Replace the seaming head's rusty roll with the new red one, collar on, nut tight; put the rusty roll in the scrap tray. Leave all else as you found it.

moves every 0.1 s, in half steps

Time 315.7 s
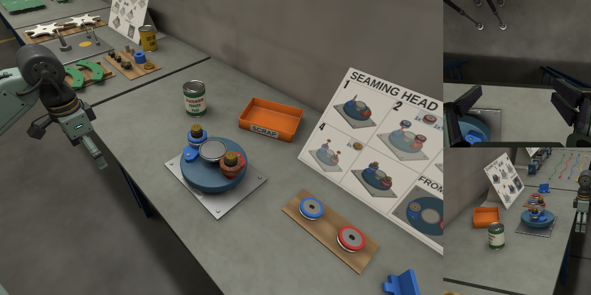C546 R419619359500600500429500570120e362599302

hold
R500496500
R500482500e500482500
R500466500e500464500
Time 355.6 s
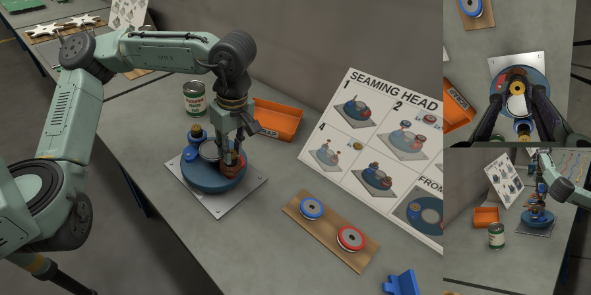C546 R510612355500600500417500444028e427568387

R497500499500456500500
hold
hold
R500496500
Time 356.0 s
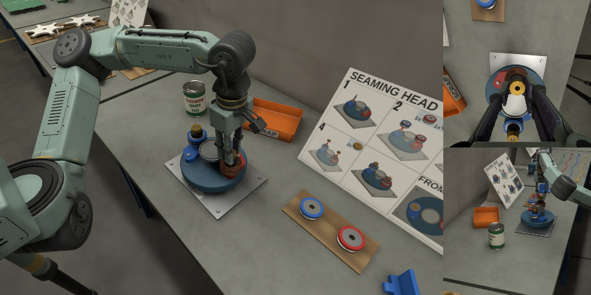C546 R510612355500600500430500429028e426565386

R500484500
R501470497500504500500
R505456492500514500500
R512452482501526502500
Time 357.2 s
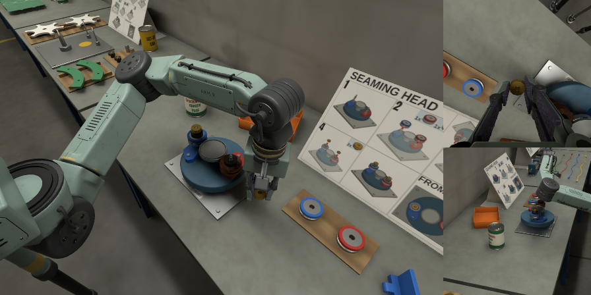C546 R527625330500600501406500535028e456578385

R521600470497584499500
R512588482500572500500e524560506
R505570492500548500500e512542504
R502550495500524500500
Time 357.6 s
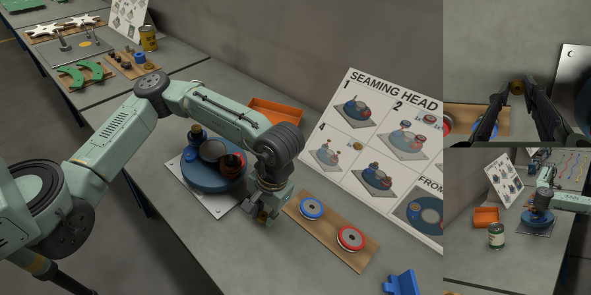C546 R530642327500600500430500571028e463592386

R500530500
R500520500499502498500
hold
R500502500500500500500
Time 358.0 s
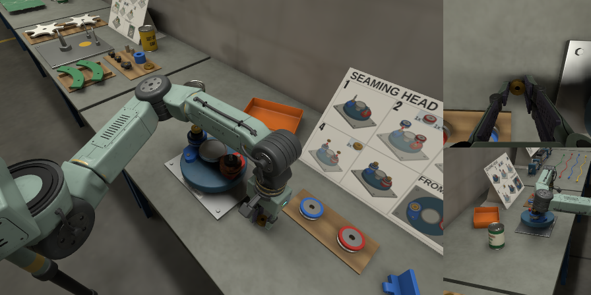C546 R530646327500600500431500573028e463595387

hold
hold
R500502500500500500518
hold
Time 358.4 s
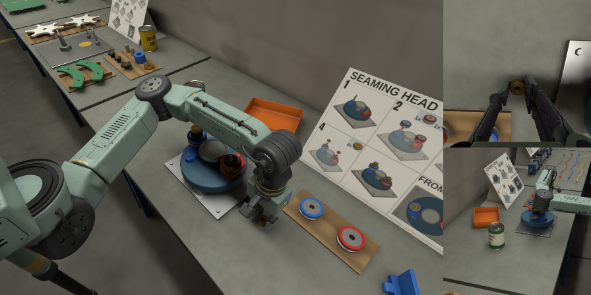C546 R530646327500600500431500573028e463595387

hold
hold
hold
hold
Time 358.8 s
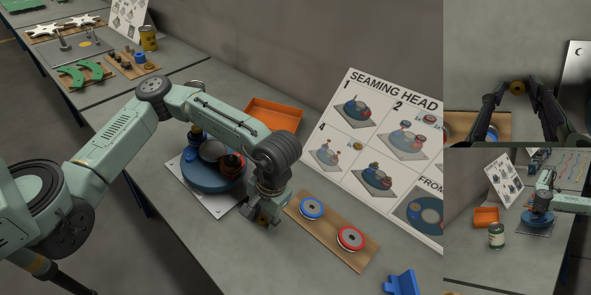C546 R530646327500600500431500573046e463595387

R500490500
R500476500
R498454501500514500500
R497432503500540500500
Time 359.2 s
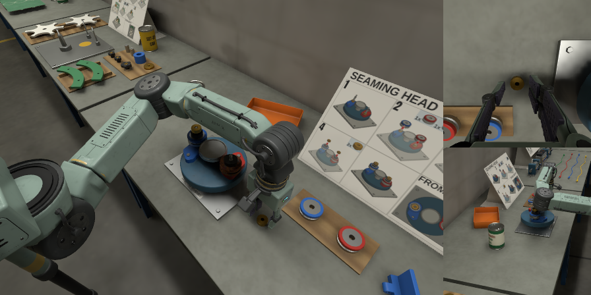C546 R530639327500600500437500578046e463593386

R492414512500564500503e487450494
R486406520500580500500e475440497
R476406533500588500504e460440501
R469416546501590502500e454460507
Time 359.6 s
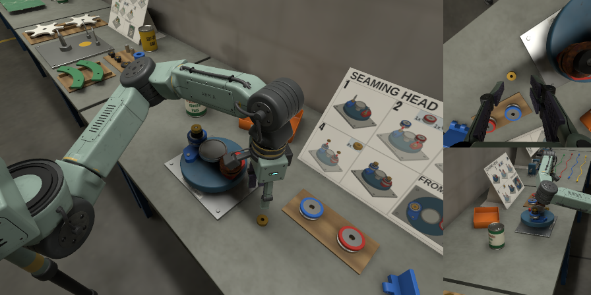C546 R527622331501600500483500598050e458582386

R459430561501590502500e440470512
R452452570500590500500e430486519
R446474577500588500503e415484518
R446498577501584502500e415500520
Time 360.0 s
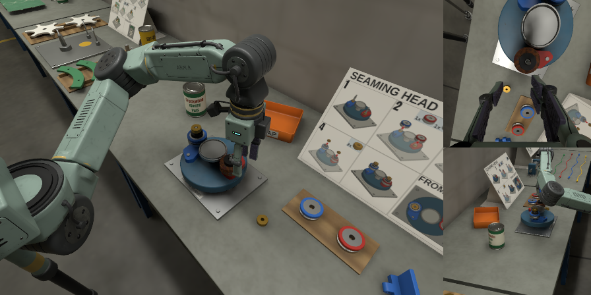C546 R515610347501600500553500585053e443578389

R454516563501568502500e426502514
R471532541500542500500e448506510
R486532520500520500500e472508506
R497528508
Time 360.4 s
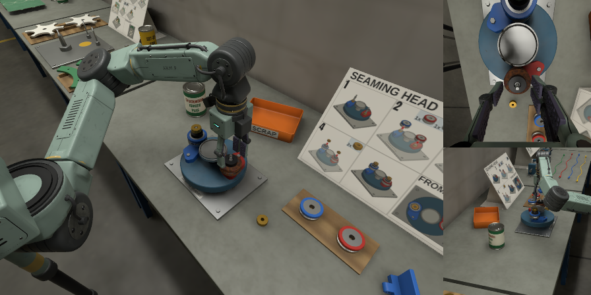C546 R510616355500600499575500567053e431579392

R499518503503502501470
R500508500
hold
hold
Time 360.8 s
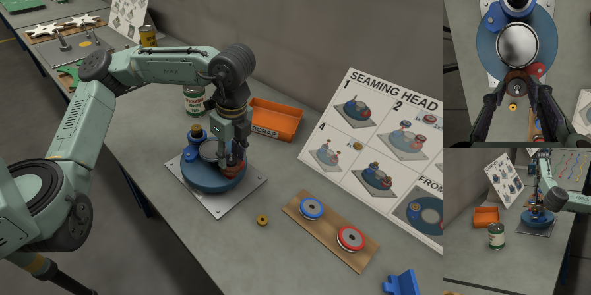C546 R510618355500600500575500566039e431580392

hold
hold
hold
hold
